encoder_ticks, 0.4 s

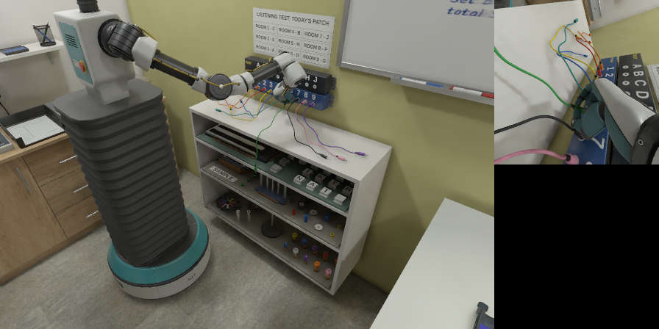R joints 45 33 56 66 -88 -118, 591 -425 947, 53 -4 -84, -3 100 -7, 0, tips 15 37 106, 18 57 109, 7 45 62, -11 43 56, -22 42 51. Torso joints 408. Base. Camera -493 -1199 1549, 59 56 -58, 68 -74 -3
2556,2427,2684,2795,1042,708,0,15,37,106,18,57,109,7,45,62,-11,43,56,-22,42,51,408,0,0,2048

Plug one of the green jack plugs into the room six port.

2559,2427,2680,2795,1041,705,0,20,58,92,23,35,93,7,45,62,-10,44,55,-22,42,51,408,0,0,2048
